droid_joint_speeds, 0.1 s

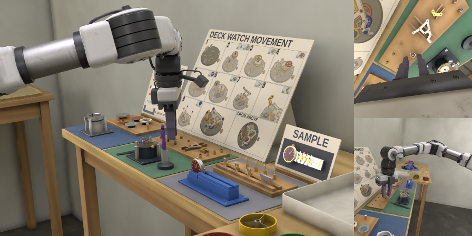R joints 19 103 -101 92 -77 79 93, 733 244 880, 0 0 -100, -37 -93 0, 23. Torso joints 609. Base. Camera 369 -1132 1281, 26 93 -25, 96 -28 -5

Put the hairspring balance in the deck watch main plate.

[0.02, -0.01, -0.01, 0.02, -0.01, -0.02, 0.00, 0.79, 0.000, 0.000, 0.000, 0.00]
